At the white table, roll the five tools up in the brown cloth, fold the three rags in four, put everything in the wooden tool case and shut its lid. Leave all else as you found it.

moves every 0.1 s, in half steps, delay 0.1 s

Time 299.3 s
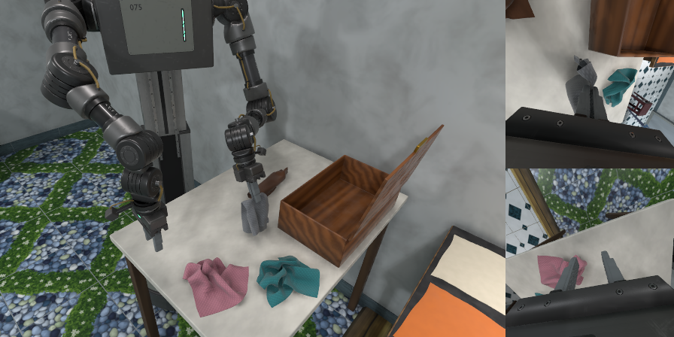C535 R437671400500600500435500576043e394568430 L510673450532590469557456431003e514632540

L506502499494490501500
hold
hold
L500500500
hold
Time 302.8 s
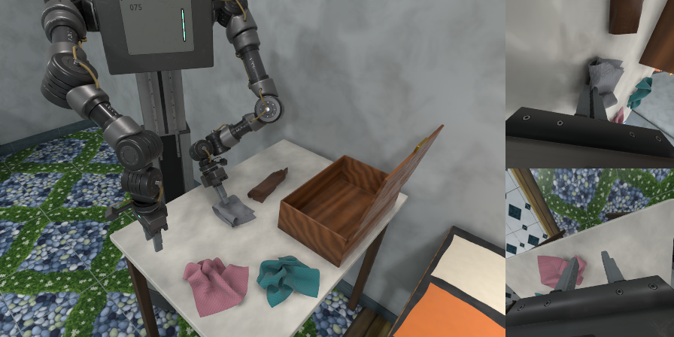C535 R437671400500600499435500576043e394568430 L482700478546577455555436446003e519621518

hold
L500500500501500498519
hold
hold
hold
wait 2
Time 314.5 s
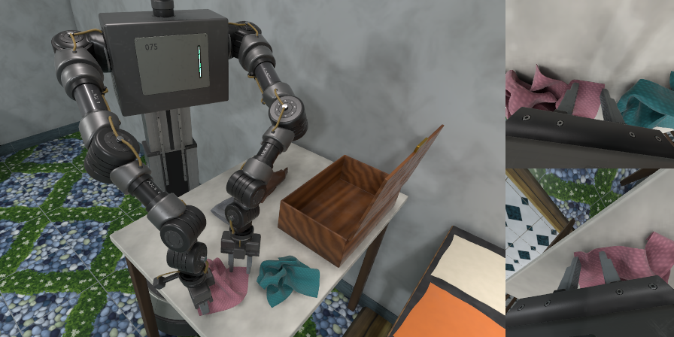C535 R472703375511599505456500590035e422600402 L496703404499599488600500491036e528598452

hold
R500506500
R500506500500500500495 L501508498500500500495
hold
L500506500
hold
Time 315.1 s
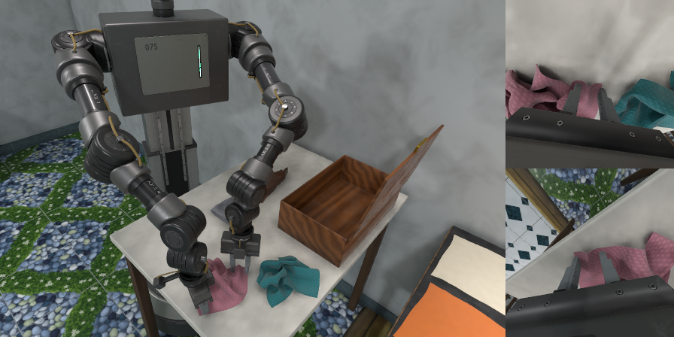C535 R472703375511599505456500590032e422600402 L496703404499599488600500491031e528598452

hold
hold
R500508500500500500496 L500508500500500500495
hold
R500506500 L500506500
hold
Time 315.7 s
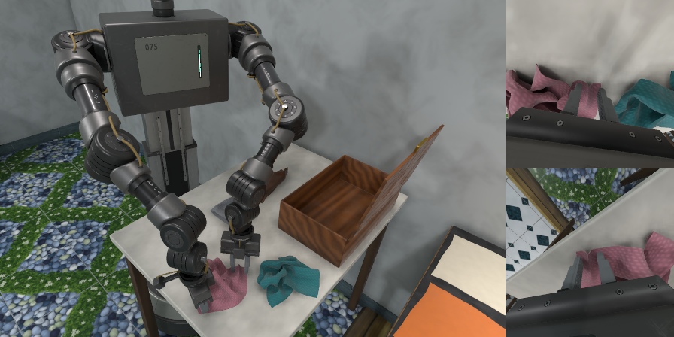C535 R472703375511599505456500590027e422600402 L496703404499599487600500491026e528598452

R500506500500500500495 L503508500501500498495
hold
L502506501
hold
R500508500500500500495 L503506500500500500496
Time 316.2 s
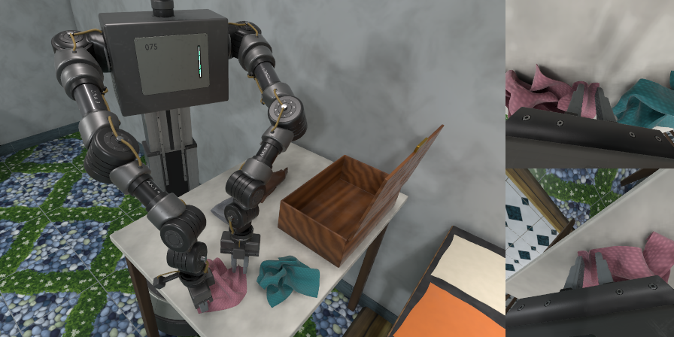C535 R472703375511599505456500590022e422600402 L496703404499599488600500491021e527598452

hold
R500506500 L502508501
hold
R500506500502500501495 L502508501502500501495
hold
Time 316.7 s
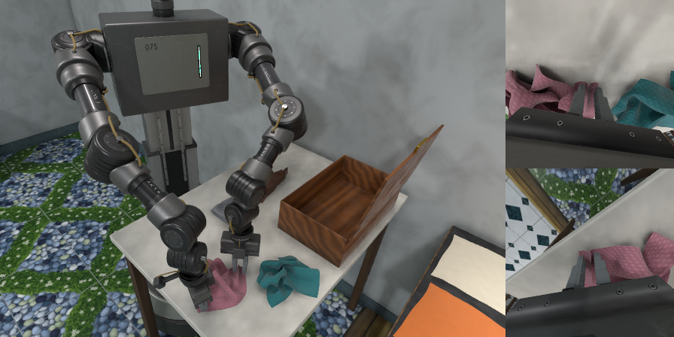C535 R472703375511599505456500590013e422600402 L496703404499599488600500491013e527598452

R500508500
L502506501
R500506500500500500494 L500506500500500500494
R500506500500500500494 L500508500500500500494
R500508500 L503508500
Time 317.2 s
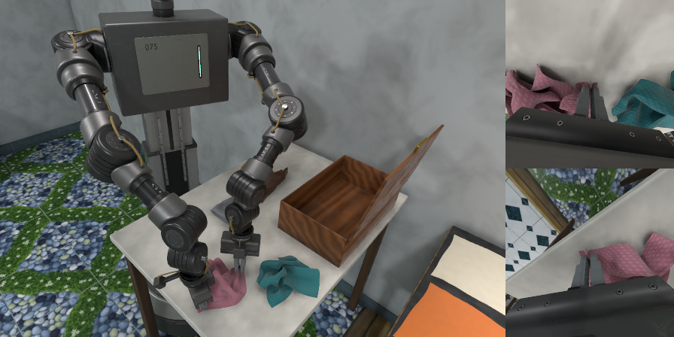C535 R472703375511599505456500590005e423600403 L496703404499599488600500491005e528598452

hold
R500506500
R500506500500500500490
R500508500
hold
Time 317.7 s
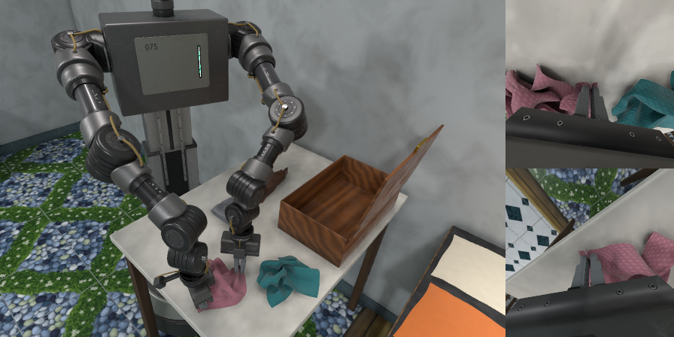C535 R472703375511599505456500590005e423600402 L496703404498599488600500491005e528598452

L503506500
R500506500
L503508500
hold
hold
R500508500
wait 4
R500506500
hold
hold
R500508500
hold
L502506501
R500506500
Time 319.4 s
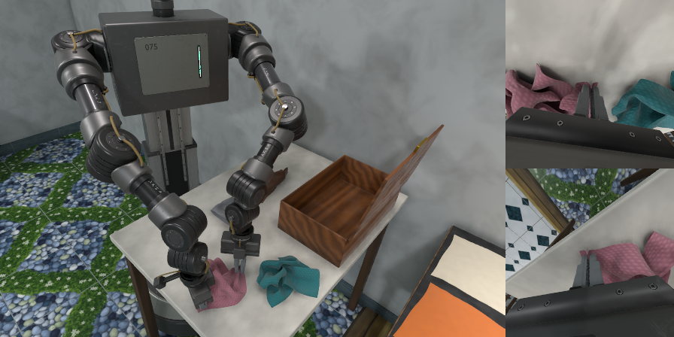C535 R472703375511599505456500590002e423601403 L496703404499599488600500491005e528598452

L503508500
hold
R500508500
hold
hold
R500506500
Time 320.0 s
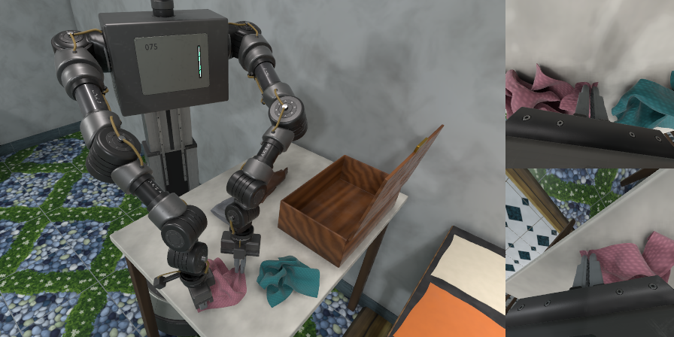C535 R472703375511599505456500590002e423601403 L496703404498599488600500491005e528598452

hold
R500508500
hold
hold
hold
R500506500
hold
hold
R500508500
hold
hold
R500506500
hold
R500508500
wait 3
R500506500
hold
R500508500
hold
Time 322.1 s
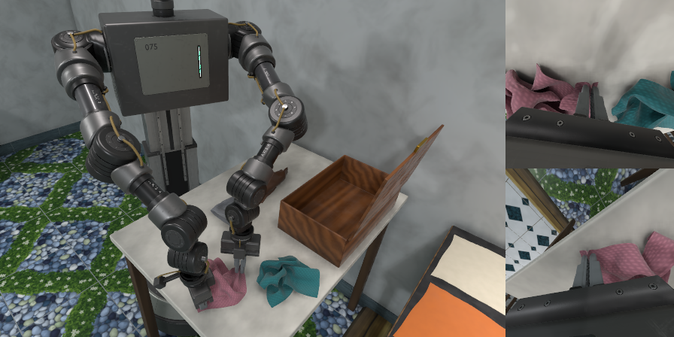C535 R472703375511599505456500590002e423601403 L496703404498599488600500491005e528598452

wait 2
R500492500 L502492501
R499476502 L502476501501502498500
R496458502500498497500 L502458504500508497495
R494446505498494496500 L501444508498514496500
R487434510492490494500 L501434516496524495500
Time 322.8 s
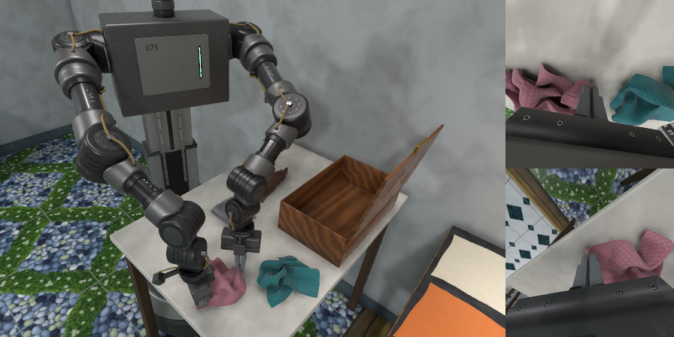C535 R472696375512599505455501589002e416595397 L497696405499599488599499487002e531593452

R485428513490486493500 L500428520496532492500
R483424512489484492500 L503426525497534490500e524434495
R483424512489484492500 L502426524497534490500e521430496
R483424515489484492500 L502424524497530490500
R482426517490486493500 L499424527497528490500
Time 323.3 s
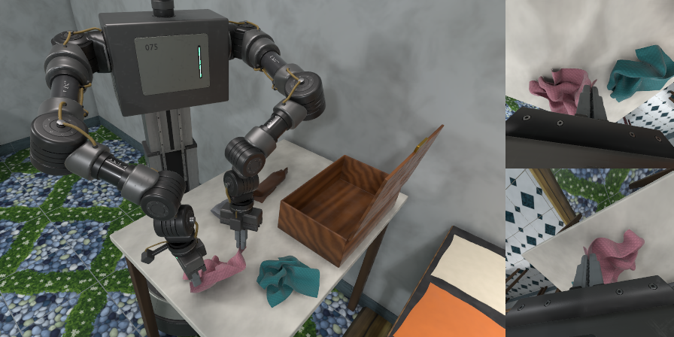C535 R468680378518598497446512583002e403585389 L497680409503599484593492463002e537580451

R485420516489488492500e456444482 L497420528496526489500
R482420517488488493500 L498422529497524488500
R482420517488488493500 L498422526497522488500
R483424515488488493500 L498422526498520489500
R486426512488490493500 L497426523497518490500e498434503
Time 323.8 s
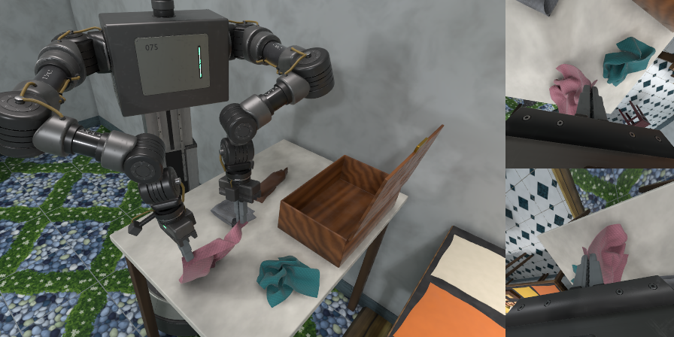C535 R464660382525596489438524575002e391573385 L497660416508598480582482445002e539565451

R490430510488492493500 L500430520497516490500e490434503
R493434510489492494500 L501436516499514492500
R494440508489494494500 L500438513499512492500
R496442505489494494500 L503442510500510493500e487436507
R496446502489496494500 L501446508500508493500e480428507
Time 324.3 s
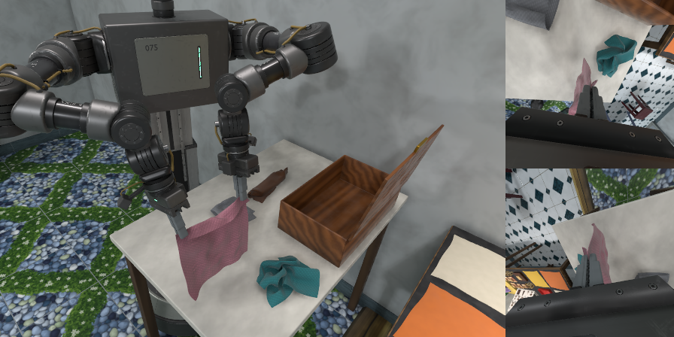C535 R462643384531593482435535568002e384562384 L496643420513596476573475436002e538549453

R496452502491496496500 L501452506500508493500e481436508
R498462503494498495500 L501462506
R499478502497498498500 L500478503500504497500
hold
hold
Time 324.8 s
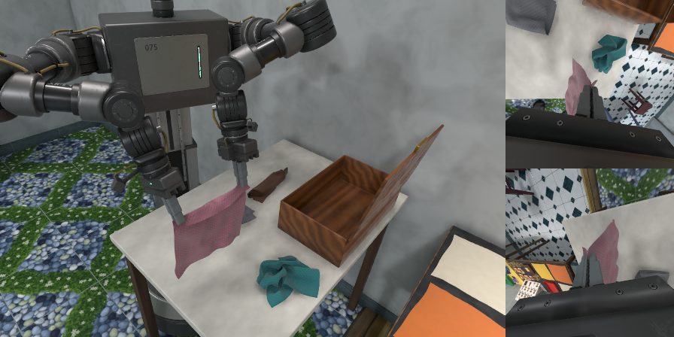C535 R461634385534591477435541564002e381556384 L497634422515596476568472433002e535537455

R501500498
L499500502
hold
hold
hold
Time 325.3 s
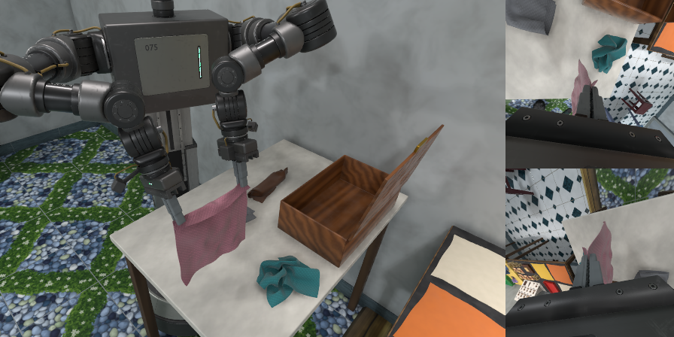C535 R461634385534591477435541564002e381556384 L497634422515596476568472433002e535537455

hold
hold
L500500500
hold
hold
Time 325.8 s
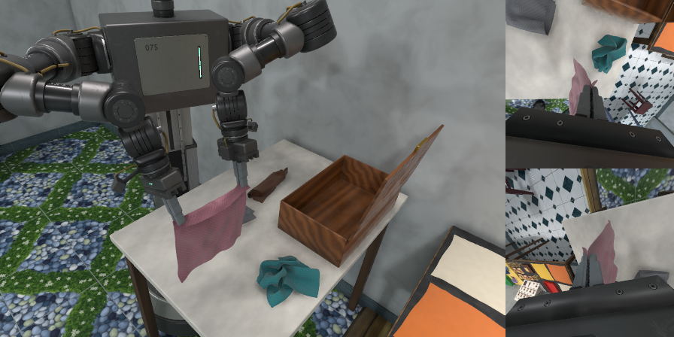C535 R461634385534591477435540564002e381556384 L497634422515596476568472433002e535537455

hold
hold
hold
hold
hold
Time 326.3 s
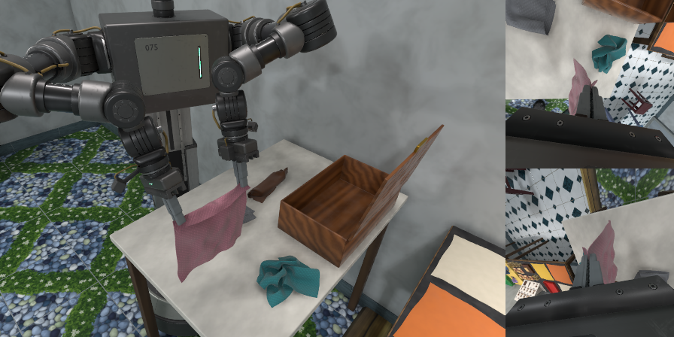C535 R461634385534591477435540564002e381556384 L497634422515596476568472433002e535537455

hold
hold
hold
hold
hold
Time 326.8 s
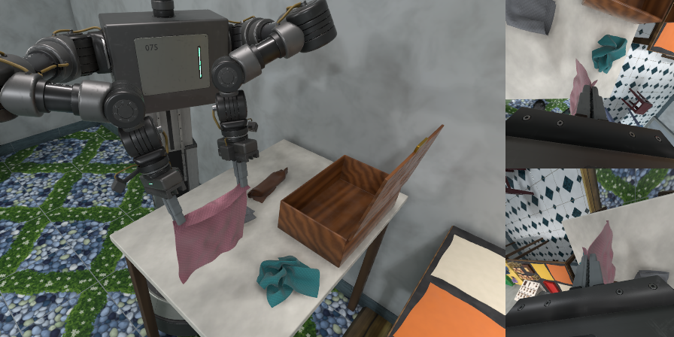C535 R461634385534591477435540564002e381556384 L497634422515596476568472433002e535537455

hold
hold
hold
hold
hold
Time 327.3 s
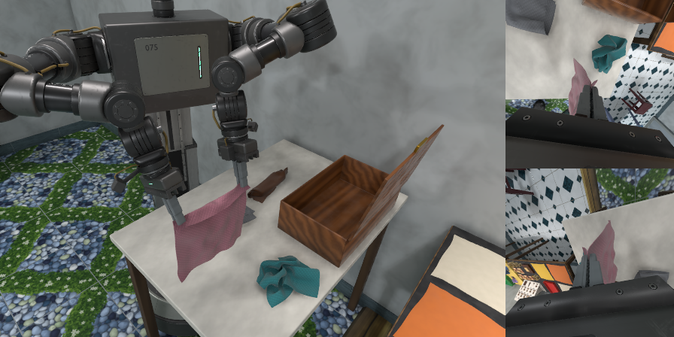C535 R461634385534591477435540564002e381556384 L497634422515596476568472433002e535537455

hold
hold
hold
hold
hold
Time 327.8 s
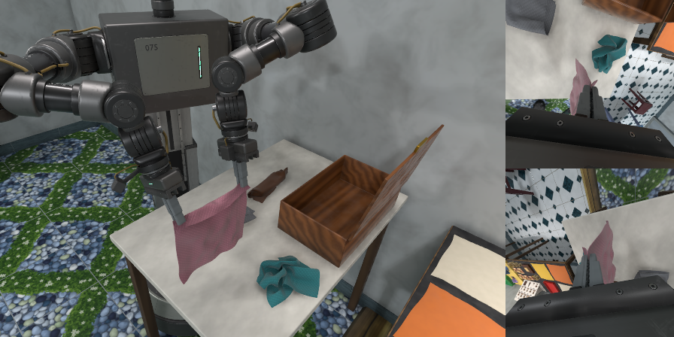C535 R461634385534591477435540564002e381556384 L497634422515596476568472433002e535537455

hold
hold
hold
R498510503 L499510502
R496518505499500502500 L496520505499500502500
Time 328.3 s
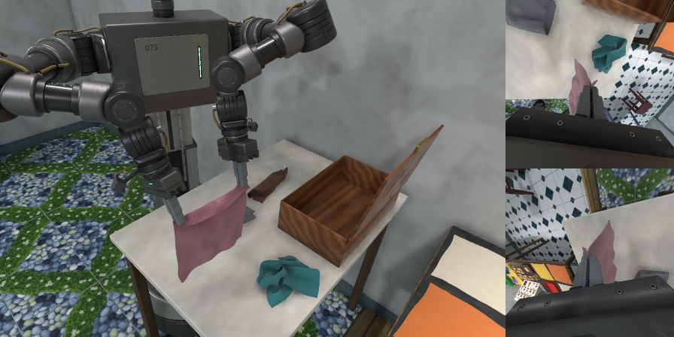C535 R461635385534591477435541564002e381556384 L497635422515596476568472433002e535537454

R494528508500500503500 L494528508
R493532510 L493532510499498502500
R489540514503498502500 L487540513500500503500
R481544518505498504500e501522498 L481544518500500503500
R473550525505500506500 L473548525500500503500
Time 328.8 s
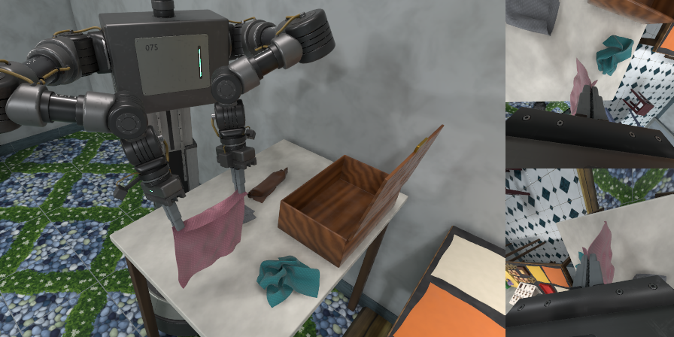C535 R459642387532592479434538564002e381560384 L495642424514596475569473433002e535543453

R468550529505500506500 L470550530500500503500
R465550533505500506500 L465552533
R465548533506500505500 L465550533500502503500e470538480
R463548535506500505500 L462548536
R461548538504500505500 L462546536500500503500
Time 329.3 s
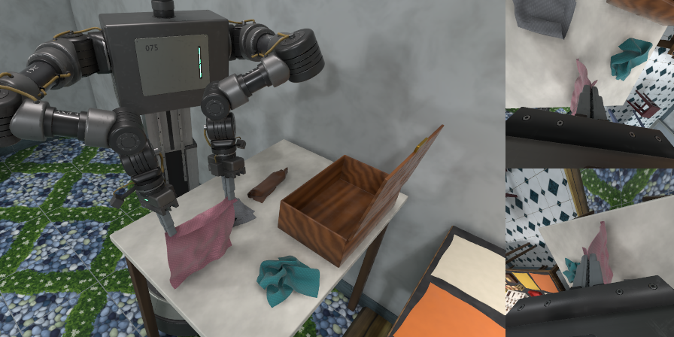C535 R450656395527595483432531566002e379569384 L486656432512596476569475433002e528555447

R460546540504500505500 L460544540
R460544540504500505500 L460542540500500503500
R458542541506500505500 L458542541
R457540543505500504500 L456540542500502503500
R457538543505500504500 L456538542502502504500
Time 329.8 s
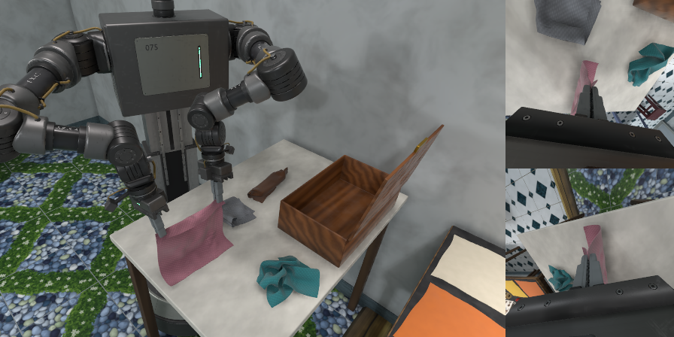C535 R440667405524596487431526567002e375577384 L476667442510597476570476432002e517566443

R454536543e486524505 L456536542
R457532540502500504500e488522503 L458532541503500502500
R461528538504500505500e492522504 L460528540502500504500
R465524536 L462524536502500504500
R466520535505500504500 L463522535502500504500
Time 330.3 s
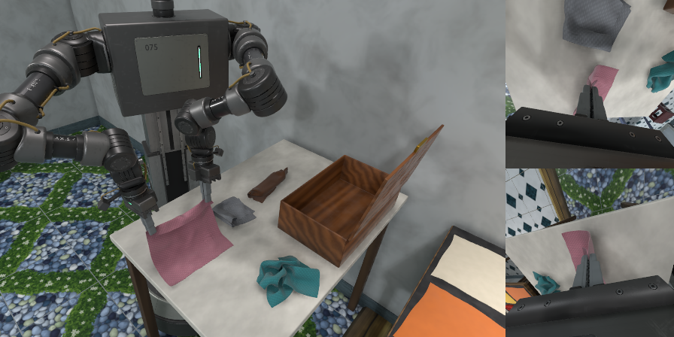C535 R431674414521597489430523568002e373582385 L466674451507597477570479432002e508574441

R467516530505498504500 L469516531502500504500
R468516529505498506500 L470514530e464516498
R473514525504500505500 L476512525500500503500e471512498
R481510521 L479510521
R487506513502500501500 L489506512502500501500
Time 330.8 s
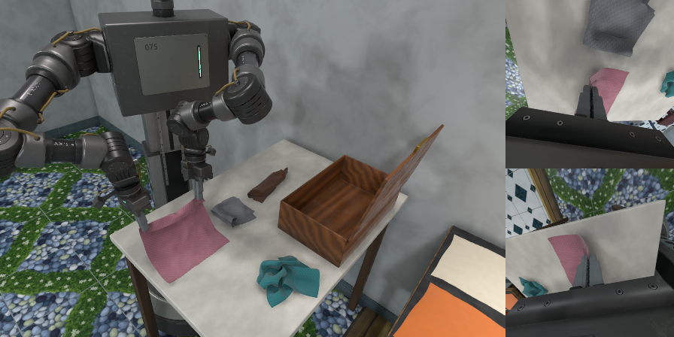C535 R423678422518598492429518569002e370587386 L459678458504598478571482432002e498580441

L495502506502502501500
hold
hold
hold
L500500500
hold
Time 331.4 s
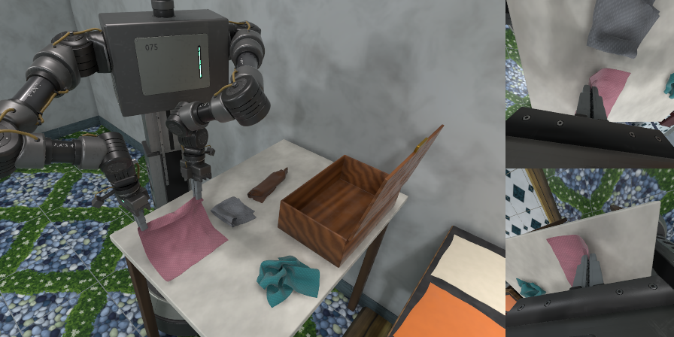C535 R423678422517598493429517568002e370588386 L458678459503598479571483431002e497581441

R503504500502500501500 L502504497
R506512495 L505512494502500501500
R509518492503502502500 L509520492503500502500
R511522488504502505500 L511522488505498504500
R514522485504500505500 L515520484506498502500
R516520482504500505500 L516518482506500505500e562530514
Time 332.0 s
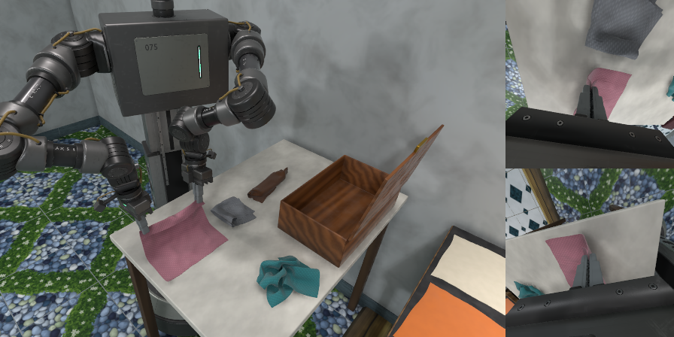C535 R424681421516599495429515569002e370589387 L459682458503598481571485431002e502583442

R520518477506500505500 L520518480506500505500e571536519
R524516475506500505500 L524518475506500505500
R529518472506500505500 L528520473506500505500
R530520470505500506500 L529522469506500505500
R530522467505500506500 L530522470506500505500
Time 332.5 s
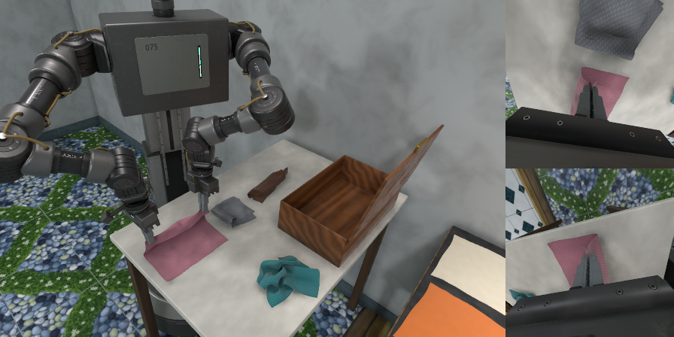C535 R430687415511599500429508570002e376591387 L465687451499599487572492431002e519590447

R529524469504500505500 L529522469506500505500
R527526471504500505500 L529526472506500505500
R526528472504500505500 L526528472506500505500
R524528475505500504500e532508504 L524530475505500504500
R520530477503500502500 L520530477503500502500
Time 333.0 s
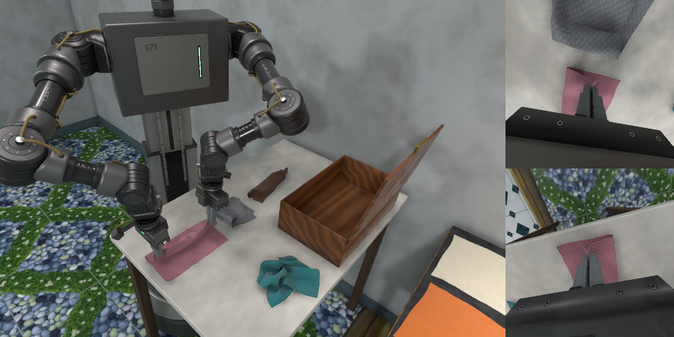C535 R436692408506600503429502570002e382593388 L472692445496600492572498431002e527592450

R516528482502500501500 L515528484
R510528487 L511526488502500501500
R507524490 L509524492
R506520492 L506520492501500498500
R504514495 L504514495
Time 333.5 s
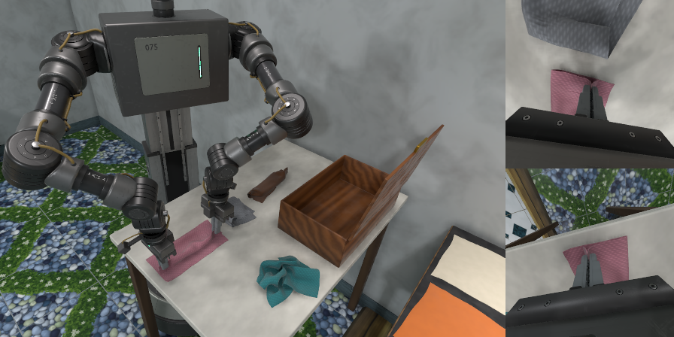C535 R440700403505600505429500570002e387597389 L475700440494600494572500431002e530596452

hold
hold
hold
hold
R500500500 L500500500
R500504500 L500504500
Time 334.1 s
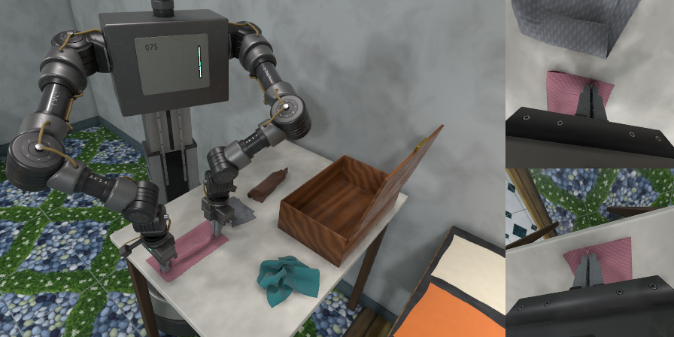C535 R440701403505600505429500570002e387597389 L476701440495600495572500431002e529597452

R500508500 L500510500e494502498
R500508500 L500510500
R500506500500500500512 L500506500500500500512
R504502495 L504502498
R508502493500500500518 L508502493500500500518
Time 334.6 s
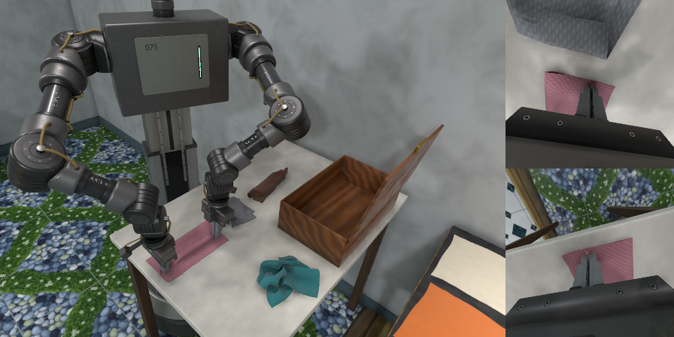C535 R440702403505600505429500570006e387598390 L476702440495600494572500431002e529597452

R509502492 L509502492
R508502493500500500506 L508502493500500500508
R506502495 L506502495
R506502495500500500506 L506502495500500500507
R506502495 L508502493
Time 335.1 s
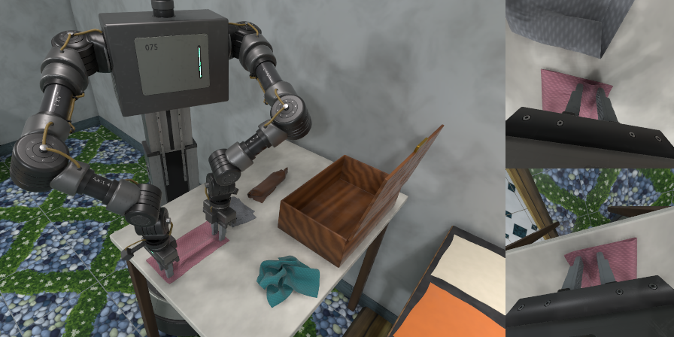C535 R442702401505600505429500570032e389598390 L477702438495600495572500431032e529597452

R508502493500500500507 L508502493500500500507
R508502493 L508502493
R506502495 L506502495
R504502495
R502500497 L502500497
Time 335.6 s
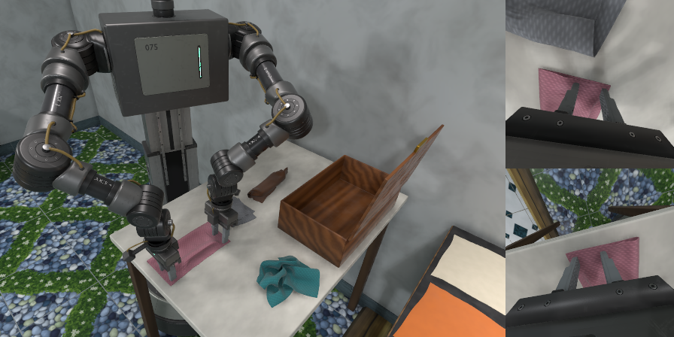C535 R443702400505600505429500570039e390598390 L479702437495600495572500431039e530596452

R501490498 L501490498
R500476500 L501478498
R500458500 L500460500
R499446502 L499446502
R500442500 L499440502e507454490
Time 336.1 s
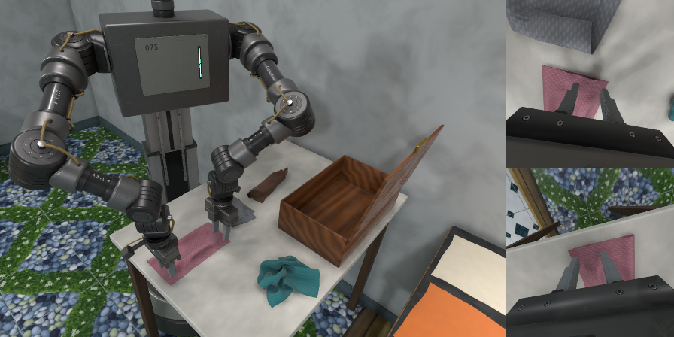C535 R443697400505600505429500570039e389595389 L479697437495600494572500431039e531594452

R500448500 L500446500e504458491
R500466500 L500466500e502472494
L500488500
hold
hold
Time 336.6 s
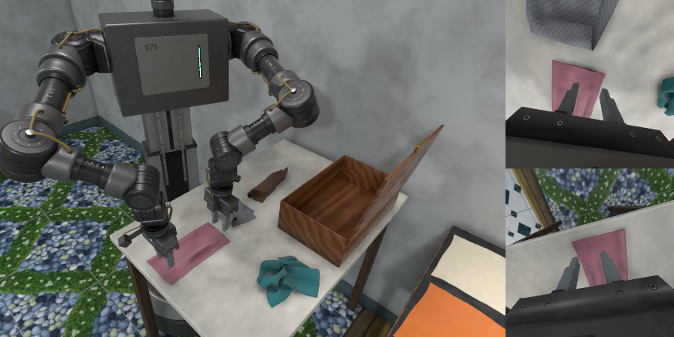C535 R443688400505600505429500570039e388589387 L479688437495600494572500431039e533586450

hold
R504498505499490502503 L504492498501498498500
R507496510498482503504 L510482497
R511494516496474502500e527486501 L515474494501496496500
R509494517496472502500 L516472495499496494500
R511494518495468504500 L516470495500494493500
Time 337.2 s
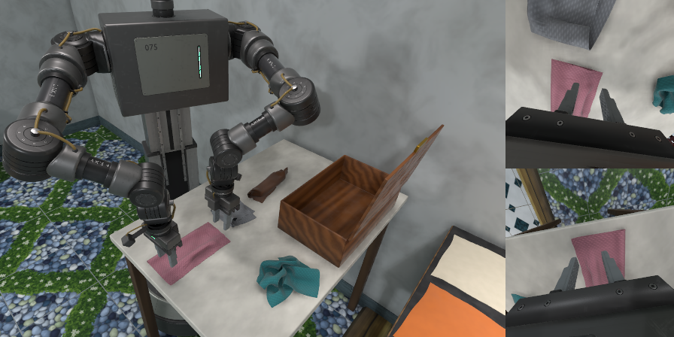C535 R444688401503600504422500562043e391588387 L481686436497600495573499432039e533583450

R511494518495466504505 L518468493502494494503
R511494521495464504500 L519472492502494494500
R511494521496464502500 L522476491502494494500
R513496520499464502500 L520482493501494496500
R511498518499466502504 L520488493502494497500
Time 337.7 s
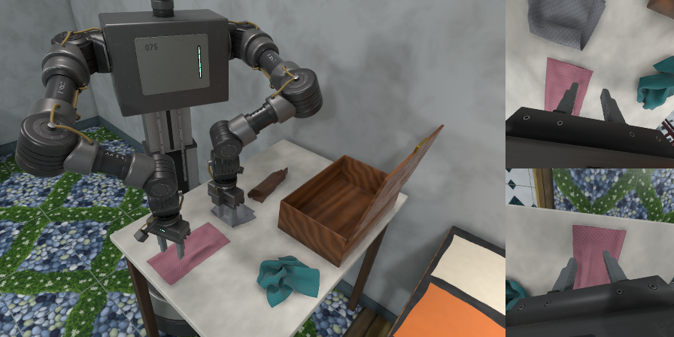C535 R447686406500600501407500537048e398586388 L485679434502600496576496435042e534577449

R511500521499464502500 L522494491502494497500
R512500524500462500500 L524498491502494497500
R512502524500462500500 L526500489502494497500
R512504524500460500503 L528502489504492498500
R512504527500460500500e527496508 L531502489504492498500
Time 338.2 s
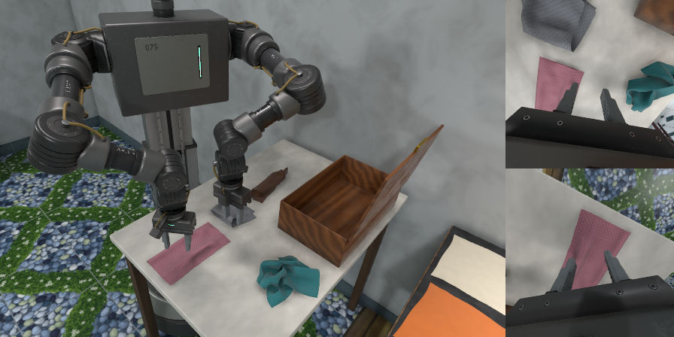C535 R450686411499600500400499507052e404585389 L491677432505600498579495439042e536575450

R511506528500460500500e527496508 L533502490504492498500
R512506527500460500500e527496508 L534500488501492498500
R511508526500460500503 L534500488501490498500
R510508523500460500500 L535500487504490498500e509492504
R509508522500462500500 L537502485504490498500e509492504
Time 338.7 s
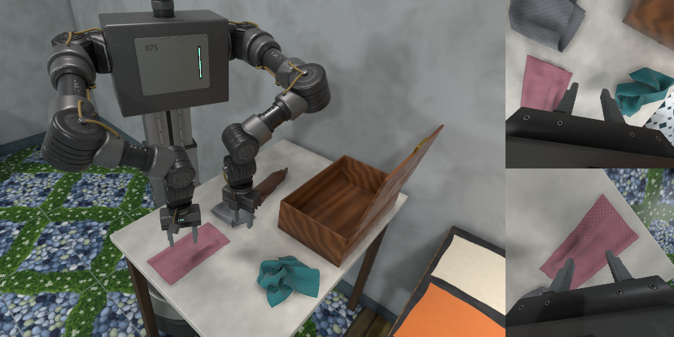C535 R453688418499600500404499473058e410585391 L499677429506600501583495445042e539575452

R505510519500466500500 L537502485504492498500
R503510515500470500500 L535502487501492498500
R505512514501470498500 L537500485501490498500
R504514511500470500500 L535500487503490500503
R504518508500472500500 L535502487504490498500
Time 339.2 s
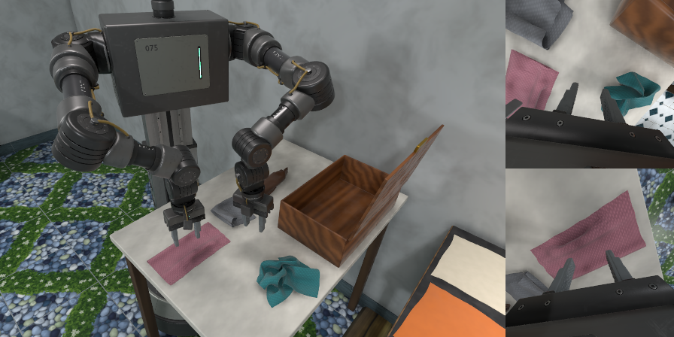C535 R455691422500600500417500444058e415586393 L508678425507600504588496453042e542574453

R502520507500474500500 L534502488502492497500
R501522506500478500500 L531502489501492498500
R501522506500482500500 L531500489501492498500
R502522504500488500500 L528500489503492500500
R500524503500492500500 L527500491503494500500
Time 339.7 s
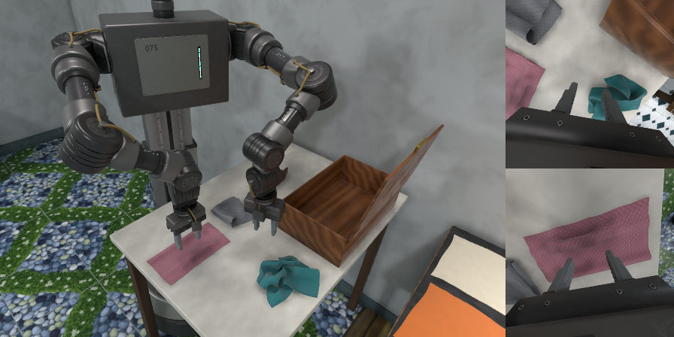C535 R455696424500600500430500429058e417589395 L516678422508599507591495459045e544574454

R500522500 L524502491501494498500
R500522500 L523502493501494498500
R500520500 L519500495501494498500
R499516502 L516500495501496498500
R500508500 L508500496
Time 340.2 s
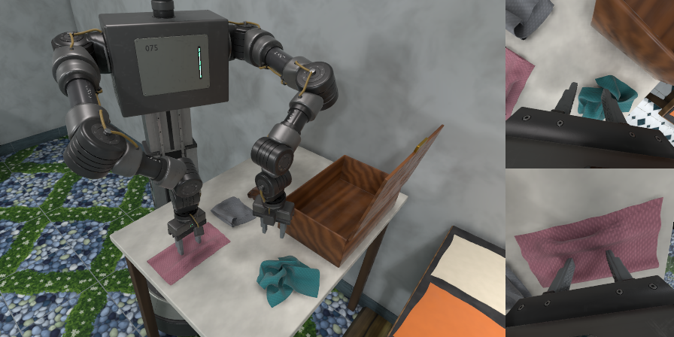C535 R455701424500600500431500427058e417593396 L522678420508599509593495464045e545575455

L504500498
hold
hold
R500502500
R500504500
R499504502500500500497
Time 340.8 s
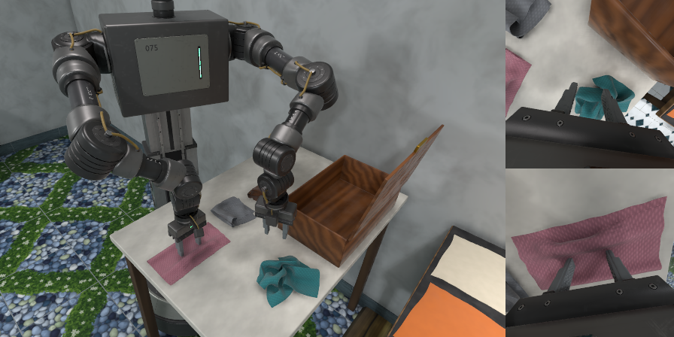C535 R455702424500600500431500427058e417594397 L523679420509599509593495464045e544575455

R499504502
R500504500500500500492
R500506500
R500506500
hold
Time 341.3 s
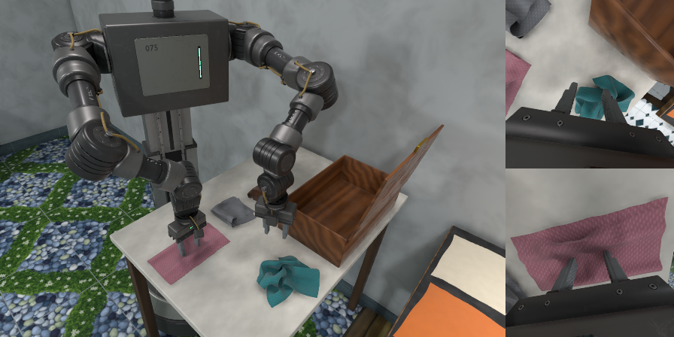C535 R455703424500600500431500427049e417594397 L523678420509599509593495464045e544575455

R500506500500500500496
hold
R498504499
hold
R498504499500500500494
hold
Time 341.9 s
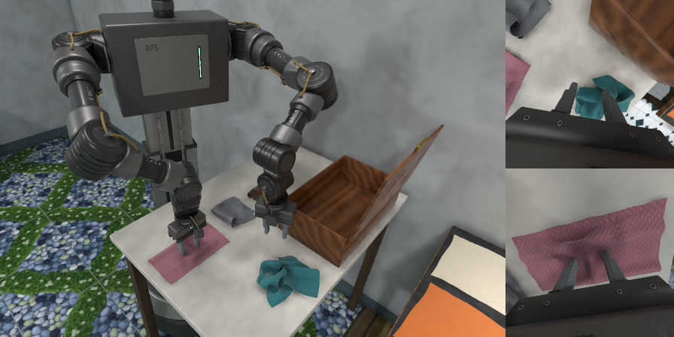C535 R456703424500600500431500427041e417594397 L523679420509599509593495464045e544575455

hold
R498506499
R500506500500500500496
hold
hold
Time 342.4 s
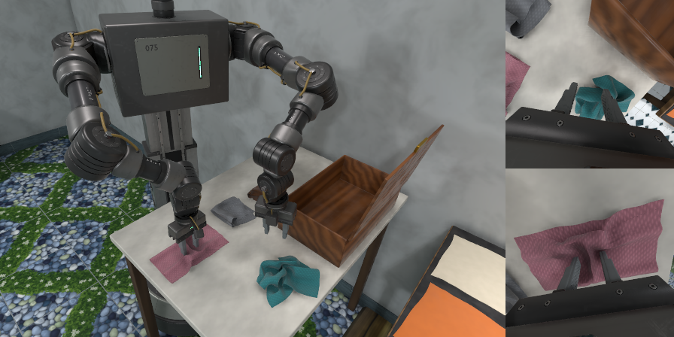C535 R456703424500600500431500427037e417594397 L523678420509599509593495464045e544575455

R498504499
R498504499500500500494
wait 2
R500506500
R500506500500500500495
hold
